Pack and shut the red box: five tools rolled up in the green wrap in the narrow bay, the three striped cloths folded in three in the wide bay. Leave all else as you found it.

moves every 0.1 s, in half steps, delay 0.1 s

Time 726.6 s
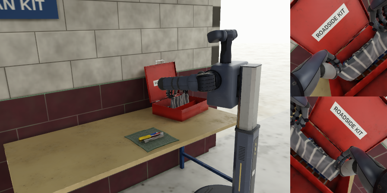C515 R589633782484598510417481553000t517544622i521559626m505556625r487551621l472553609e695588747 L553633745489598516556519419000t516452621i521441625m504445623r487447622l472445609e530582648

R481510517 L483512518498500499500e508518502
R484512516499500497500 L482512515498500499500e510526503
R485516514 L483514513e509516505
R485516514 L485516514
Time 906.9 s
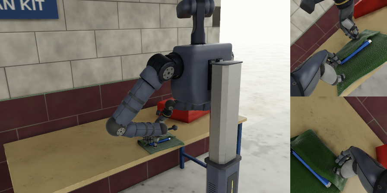C515 R522662622511599488433516572014t515533625i521562625m504561625r487562621l472564610e614610613 L505663584489596526539528412037t515479624i521427625m504427625r488427622l472425610e464597497

R500498500t500496500i499504500m501505501r500504500l500504500 L501500498t500504500i500496500m500496500r500496500l500496500
R500488500t500495500i499506500m501507500r500505500 L502500492t500507500i500494500m500494500r500494500l500493500
R500476500t500497500m500505500r500502500l500502500 L504502486497500501500
R509474493503500502500t500491500i500509500m500510500r500508500l500509500 L508504479r500497500
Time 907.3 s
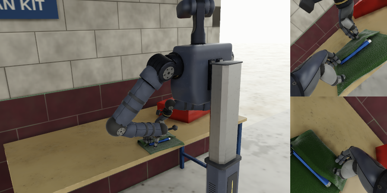C515 R522661622511599488433516572020t515530625i521565626m505565626r487566621l472567610e614610613 L505663583489596526539528412044t515482624i521424625m504423625r488423622l472421610e464597497

R517480487508498507500t500487500i500511500m500511500r500511500l500512500 L511504474497500498500
R528490480510496511500m500509500r500511500 L512502472
R531496474510494511500l500505499 L511504474497500498500
R534500474512494512500 L509510477
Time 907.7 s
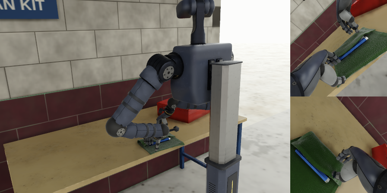C515 R525657620507600493431510572044t515518625i521576626m505577626r487576621l472579610e619609612 L507664578489597523540526412049t515486624i521421625m504421625r488420622l472418610e464596494

R533502476511494513500 L506514482500500500500
R532502473511494513500 L502518489502500501500
R532502473512494512500e549488487 L500522496503500502500
R534502474512494512500 L502518501
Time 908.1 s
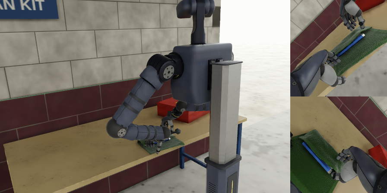C515 R532657614498600502428497569047t515516625i521577626m504578626r487579621l472580609e631608608 L508667574489597523540525412049t515486624i521421625m504421625r488420622l472418610e466597492

R534504474512494512500t500498500i500502500m500501500r500502500l500502500 L502512501
R533510468508496510500 L500508500
R532514466505498508500 L500508500
R533516464504498505500
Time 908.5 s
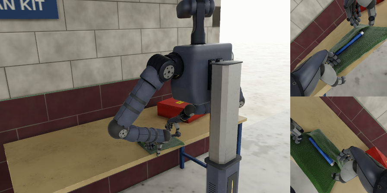C515 R539658609490599510426486565049t515515625i521579626m504579626r487580621l472582609e641605604 L508670574489596524539527412049t515486624i521421625m504421625r488420622l472418610e467598492

R533518464504498505500 L500502500
R533520464504500505500e528490477 L502500497e495498504
R532520466506500506500t500498500i500502500m500502500r500502500l500502500e527490479 L504500493
R525520473508498507500 L504500493
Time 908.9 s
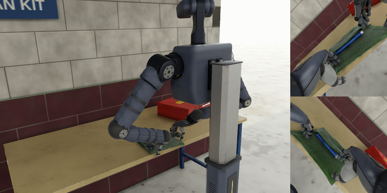C515 R546662601485598513426481564050t515514625i521579626m504579626r487580621l472582609e648603599 L509671574489596524539527412050t515486624i521421625m504421625r488420622l472418610e467598492

R517522480508498510500 L507500492
R511524490509500512500 L507500492
R505526496511500513500 L507500492
R503524499510500511500 L505500491
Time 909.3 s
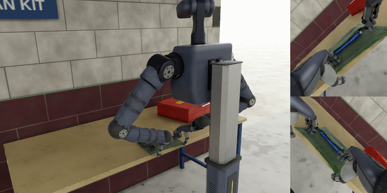C515 R550666596478596519427471562054t515512625i521581626m504581626r487582621l472584609e652602594 L510671572489596524539527412050t515486624i521421625m504421625r488420622l472418610e467598492

R501520498508500510500 L505500491
R501514498507500509500 L504500493
R501510498504500505500 L506500494m501500501
R501506498
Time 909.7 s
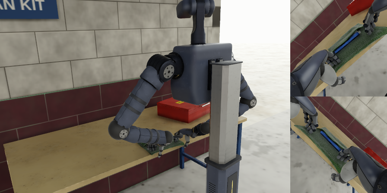C515 R550670596471592525429462560054t515512625i521581626m504581626r487582621l472584609e652602591 L511671570489596524539527412050t515486624i521421625m504421625r488420622l472418610e468598491

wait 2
Lm499501499
hold
L500502500
hold
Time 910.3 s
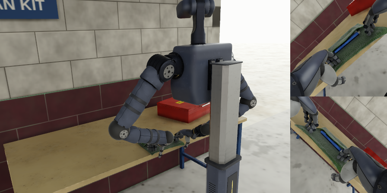C515 R550671596471592525430461559054t515512625i521581626m504581626r487582621l472584609e652602591 L511671570489596524539527412050t515486624i521421625m504421625r488420622l472418610e468598491

L500502500
L501502498
L502502497
L504502493
L505502491
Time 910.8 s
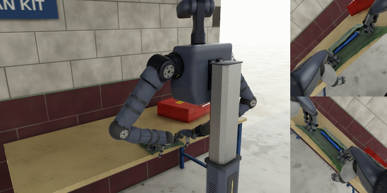C515 R550671596471592525430461559054t515512625i521581626m504581626r487582621l472584609e652602591 L512671570489596524539527412050t515486624i521421625m504420625r488420622l472418610e468598491

L505502491
L505502491m501502500
L507500492i501501501
hold
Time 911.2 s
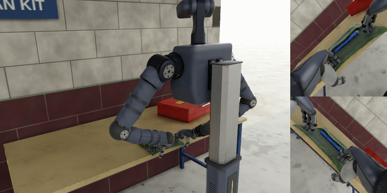C515 R550671596471592525430461559054t515512625i521581626m504581626r487582621l472584609e652602591 L513671568489596524539527412051t515486624i521420625m504420625r488420622l472418610e469599490

hold
L501502498
Lm500502500
R500500500501500503500
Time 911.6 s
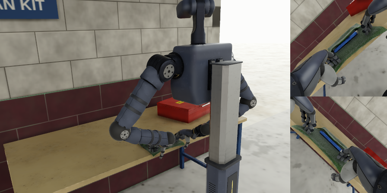C515 R550671596471592525430461559054t515512625i521581626m504581626r487582621l472584609e652602591 L513671568489596524539527412051t515486624i522420626m505420625r488420622l472418610e469599489

L500500500505500503500i499502499m499503500
R499502502503500502500 L498500499515500506500
R499502502503500502500 L498500499518500508500
R499502502502500504500t500501500m500499500r500498500l500498500 L498500499518500508500t500499500i500501500r500503500l500502500
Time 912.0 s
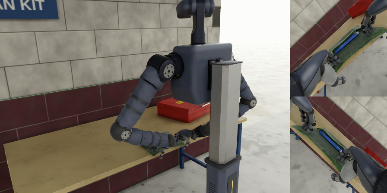C515 R549671597469591527430459559054t515512625i521581626m504581626r487582621l472584609e652603591 L513671568486594531538534414049t515486624i521422625m504422625r488420622l472418610e470599488

R498500503504500505500t500506500i500497500m500498500 L496498502515500506500t501494500i500503500m500501500r500507500l500507500
R498500503504500505500t500504500m500497500r500497500l500497500 L495500504510500503500t500497500i500502500m500502500r500503500l500501500
R498500503504500505500t500505499m500498499r500497500 L494502506508500502500t500496500i500502500r500505500l500505500
R500500504505500508500t501510498i500494499m500496499r500496500l500497500 L495502504507500504500t500492499i500505500m500504500r500505500l500505499e499502509
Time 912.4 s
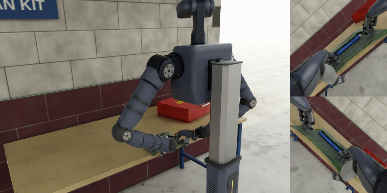C515 R549672597466589529432455558047t515516625i521579626m504579626r487580621l472581609e651603590 L512671569482590540537544418043t515482624i521424625m504424625r488425622l472422610e472600487

R500500504505500508500t500501500i500498500m500499500 L495500504507500504500t500498500i500501500m500501500r500501500l500501499
R498502503506500506500t500505500i500496500m500497500r500497500l501496500 L494500506510500503500t501493499i500504500m500503500r500499500l500500499
R498502503506500506500t500498501i500499500m499500500r500495500l501495500 L494500506511500504500t500499500i500501500m500501500r500499500l500499500
R498500503507500509500t500506499i500496499m500498499r500494500l500494500 L495500504510500506500t500494499i500504499m500502499r500502500l500503500
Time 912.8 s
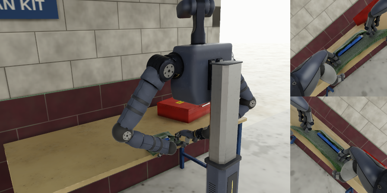C515 R549672598462586533434449556038t515522624i521574625m504576625r487575621l472577609e651603590 L511671570480587546536550421033t515476624i521428625m504427625r487427622l472425609e472600489

R500500504507500509500t500499500i500498500m500497500r500498500l500498500 L495502504510500506500t500501500i500501500m500501500
R500500504508500510500t500503500i500498500m500499500r500497500l500497500 L495502504511500504500t500494499i500503500m500502500r500503500l500503500
R500502504508500510500t501511498i500494499m500497500 L495502504513500505500t500502501i500499501m500499501
R499502502507500509500t500501500i500497500m500496500 L495502504511500504500t500494499i500503499m500502499r500504500l500504500
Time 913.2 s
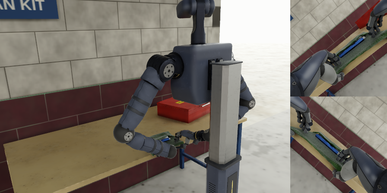C515 R548671599456581538438442552033t515524624i521571625m504574625r487570621l473572609e650604591 L509671571476581553533558426028t515472623i521431625m504429625r488430622l472428609e473602489

R499498502498500499500 L498498503500500500500t500501501i500502500m500503500r500502500l500502500
R498494503492500490500t500501500i500499500m500500501r500497500l500497500 L498494503489500496500t500498500i500502500m500502500r500503500l500504500
R498492503489500484500t501513497i500494498m500499499 L498494503482500492500t501491498i500505499m500503500r500503500
R499492502485500482500t502522494i500490498m500496499 L498492503480500490500t500501500i500499500m501500500
